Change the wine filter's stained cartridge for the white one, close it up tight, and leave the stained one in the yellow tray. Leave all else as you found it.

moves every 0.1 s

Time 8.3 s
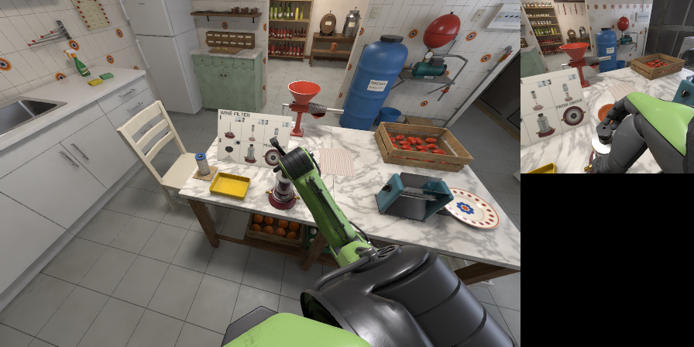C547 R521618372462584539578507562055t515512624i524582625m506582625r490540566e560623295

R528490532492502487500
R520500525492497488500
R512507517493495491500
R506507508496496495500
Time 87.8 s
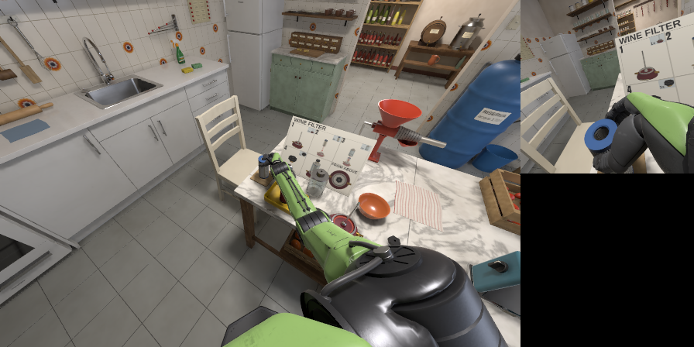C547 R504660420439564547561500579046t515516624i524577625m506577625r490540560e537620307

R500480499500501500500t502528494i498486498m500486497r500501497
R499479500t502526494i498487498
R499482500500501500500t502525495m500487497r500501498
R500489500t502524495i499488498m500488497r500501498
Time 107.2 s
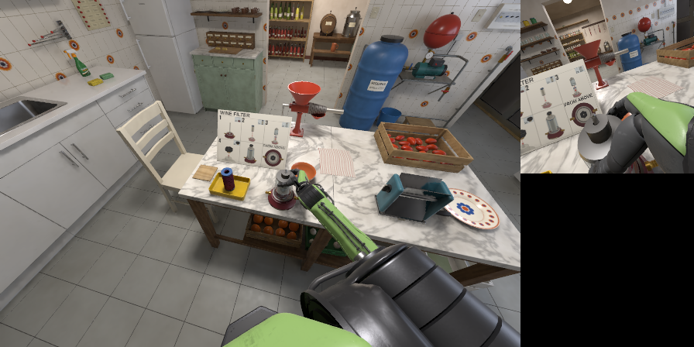C547 R527652382441564548563500577078t515501625i523594626m506594625r490543555e577624275

Rt500515500i500494500m501491500
Rt500505500i500498500m500497500
Rt500499500i500501500m500501500
Rt500498500i500503500m500502500
Ri500503501m500502500
hold
R500499499t500498500i500501500m500503500
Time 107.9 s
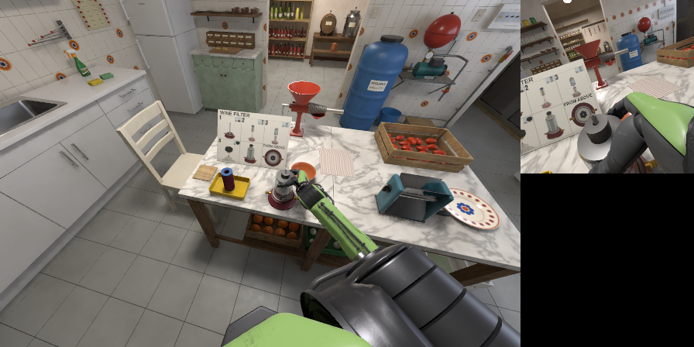C547 R527652382441564548563500577084t515498625i524599626m506596625r490543555e577623275

R505494494t500493499i500505498m500508500r500498504
R512487489500501500500t500492499i500507498r500497506
R519479484i500509497r500498508
R524477482500501500500t500506500i500501499m500495500r500499508
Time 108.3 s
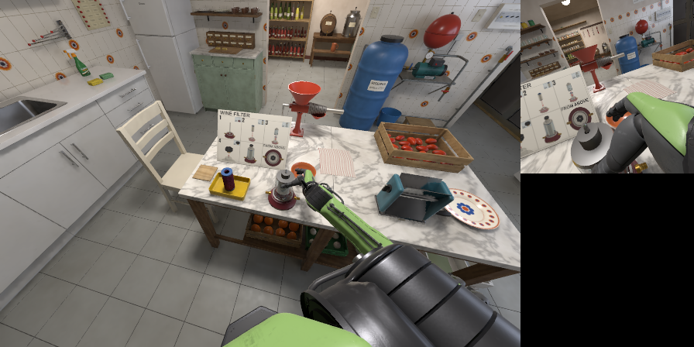C547 R533645377441564549564500577096t515490624i524604625m506604625r490541562e587617274

R530485485498503500500t500514500i500489500m500488500
R535496491496507500500t500513500m500488500
R539509497494511499500t500511500m500488500
R542519502494514499500i500492499m500489500
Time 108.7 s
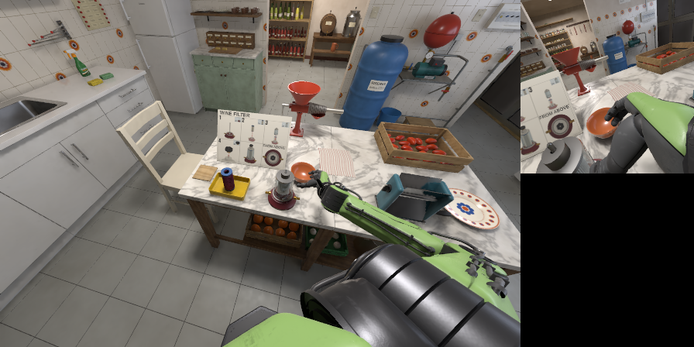C547 R549645374448568552573504568069t515506624i524592625m506589625r490540566e601601276

R544524504494516499500t500507500i500495500m500495500
R545526503495517499500t500504500i500494500m500495500
R546528503495516497500t500499500i500499500m500499500
R545529503495515496500t500505500i500496500m500496500r500500499
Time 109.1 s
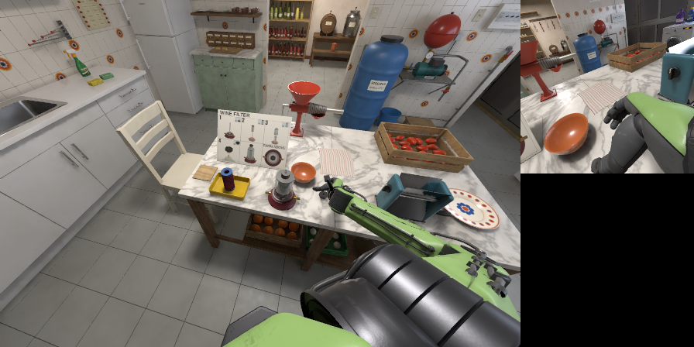C547 R569657376462573557587507549060t515510624i523586625m506583625r490540566e602601275

R543529504494511494500t500501500m500499500
R538528504493507492500t500507500i500496500m500497500
R527524504494503492500t500499500i500499500m500501500
R516517505495500494500r500500501
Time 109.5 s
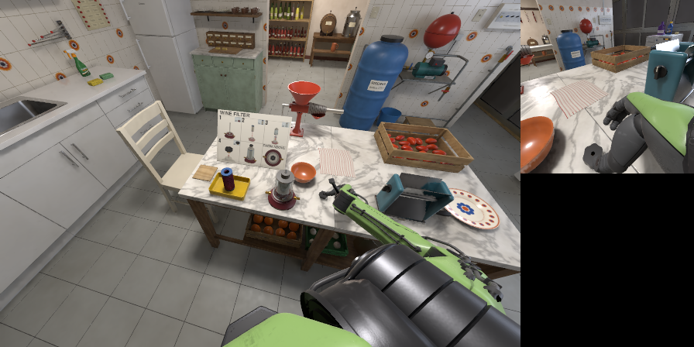C547 R583669377475581553591502541053t515514624i523582625m506582625r490540566e597606275

R507509503
R502502501499499499500
hold
R500499500
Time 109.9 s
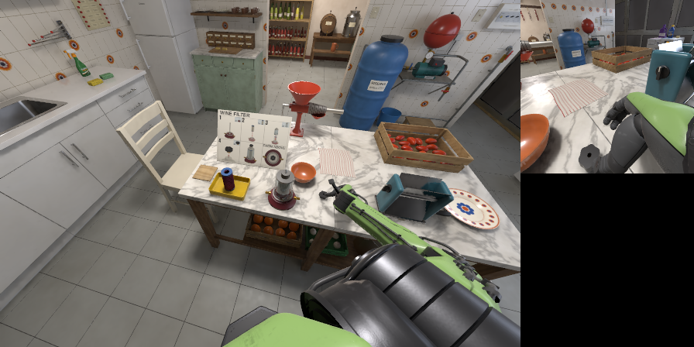C547 R584670378476582552591500542056t515512624i523583625m506583625r490540566e596608276

R500501501t500503500i500496500m500496500
R497508506500496500500t500504500i500498500m500498500r500500499
R494516510500492500500t500503500i500497500m500497500
R492522513500491500500t500505500i500498500m500498500
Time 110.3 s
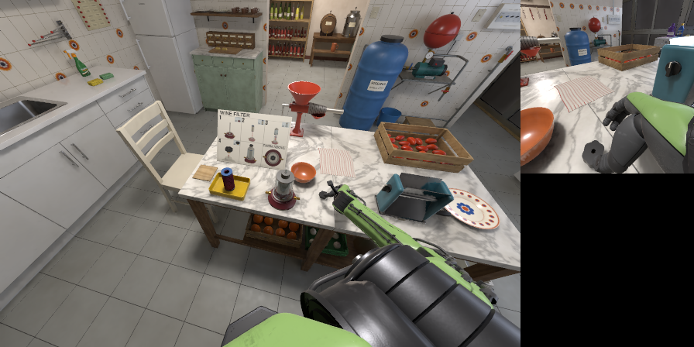C547 R582675381472582550587500549050t515515624i523580625m506580625r490540566e593610277

R491523514500492500500t500511499i500494500m500494499r500500497
R493520511500494500500t500499500i500499500m500499500r500500501
R496515507500496500500r500500501
R498513504500497500500
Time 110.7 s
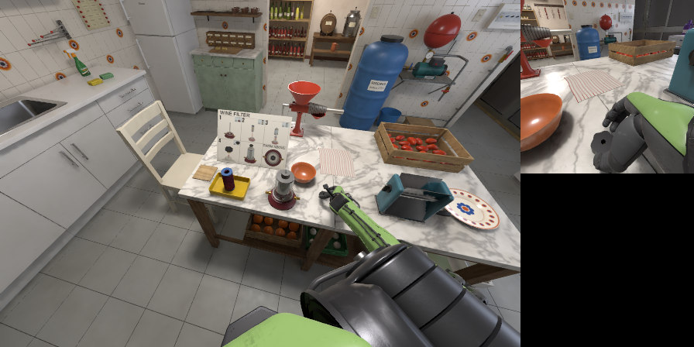C547 R580683385468582548583500556047t515516624i523578625m506578625r490540566e585616280

R498511503500498500500
R499507502500499500500
hold
hold
Rt500505500i500496500m500496500
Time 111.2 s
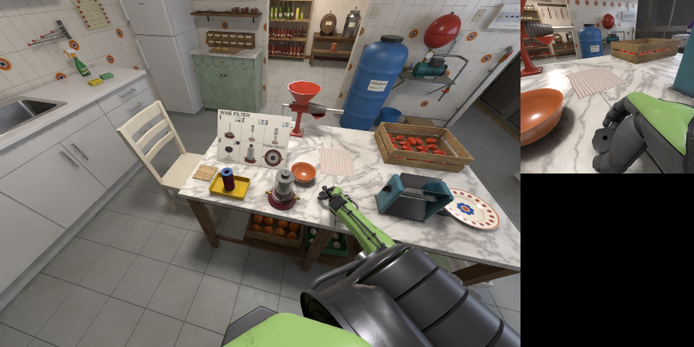C547 R579686385467582547582500557049t515515624i523578625m506578625r490540566e583618281

Rt500511500i500490500m500495500
Rt500505500i500495500m500495500
Rt500504500i500495500m500495500
Rt500499500i500501500m500495500
Rt500507499i500496499m500498499
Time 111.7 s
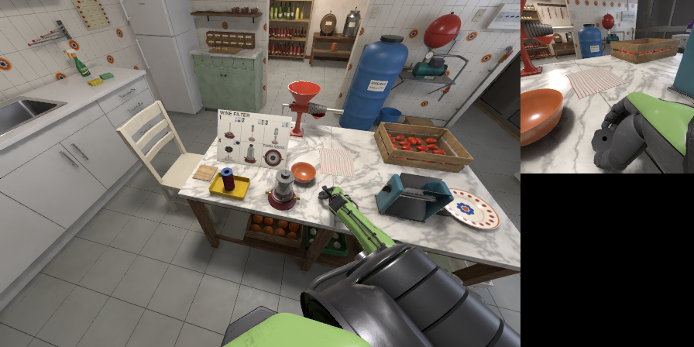C547 R579686385467582547582500557038t515519625i524573626m506572626r490540566e583618281

Rt501514497i499494498m500496498r500500497
Rt501517496i499492498m500496498
R499499500t501513497i499494499r500500497
R499495500i499493499m500495499r500500497
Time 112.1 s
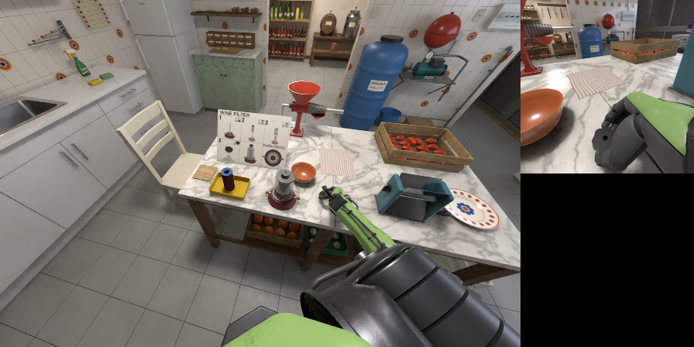C547 R579686385467582547582500557036t515522624i524572625m506573625r490540563e583618281

R500489500500502500500t501512498m500494499
R500483500500504500500t501513498i499492499r500500497
R499480499500505500500m500494498r500500497
R499480499500505500500t501514497
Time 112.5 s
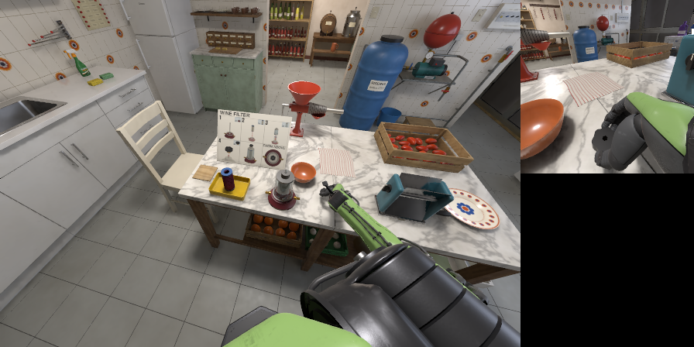C547 R579678385470582549586500552036t515521624i523572625m506572625r490541559e586616280

R499482500500505500500m500494498r500501497
R499489500500504500500
Rt501515497i499492498
Rr500501499
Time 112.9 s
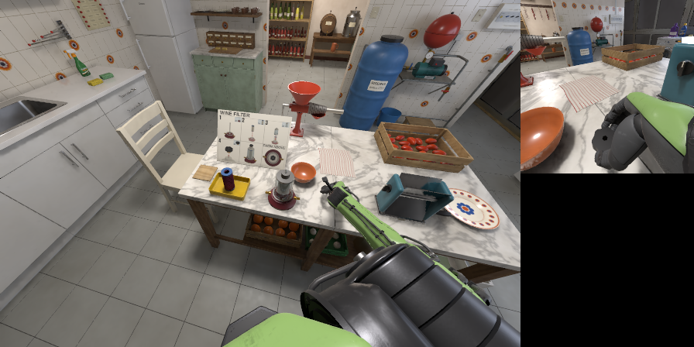C547 R579675385472582550588500548035t515522624i523572625m506572625r490542557e588614280

Ri499491498m500493498
Rt502516496r500501499
Rr500501499
R496495500t502517496
R490488501499502499500
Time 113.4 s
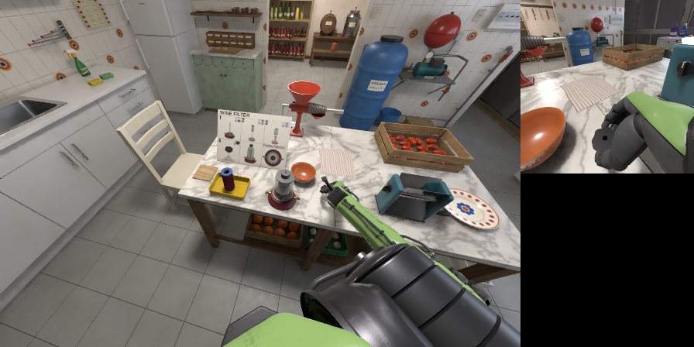C547 R578672386473582550588500547035t515522624i524572625m506572625r490543555e588614281

R482478502499504499500
R472468503499505500500
R467460503499505500500
R465457502
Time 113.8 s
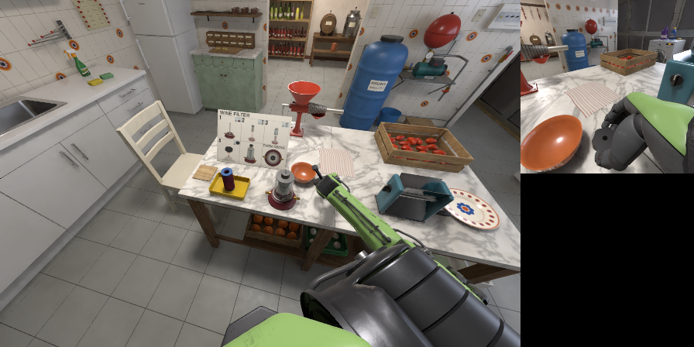C547 R567659387477583551591500541035t515522624i524572625m506572625r490543555e586615283

R464457501500501500500
R465457500
R465457499500498500500
R464457498500496500500
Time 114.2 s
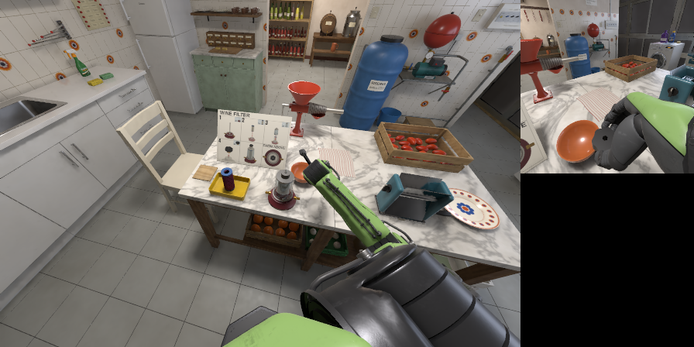C547 R552641386476583551590500543035t515522624i524572625m506572625r490543555e581616288

R463459497500494500500
R461461496500492500500
R460470495500489500500
R458484494500486500500
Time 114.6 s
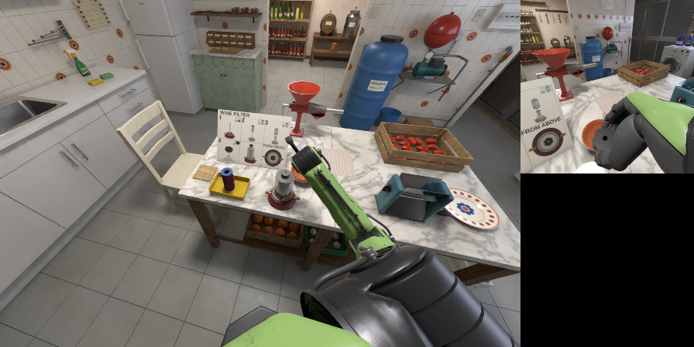C547 R536626384470583547584500554035t515522624i524572625m506572625r490543555e572618294

R464499495500486500500
R476510496500490501500
R487512498500494501500
R495507499500497500500
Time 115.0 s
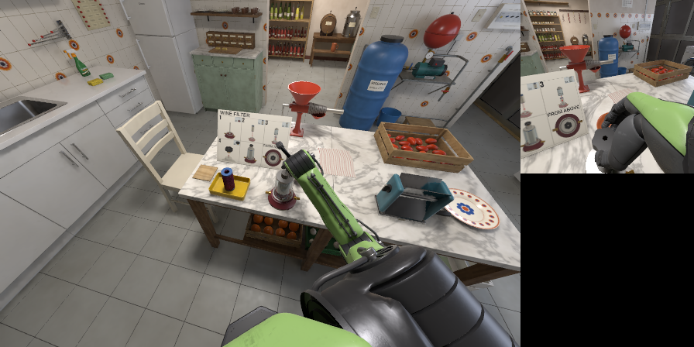C547 R527629383463583542576500565035t515522624i524572625m506572625r490543555e566622292

hold
hold
R499500500
hold
hold
R500500500
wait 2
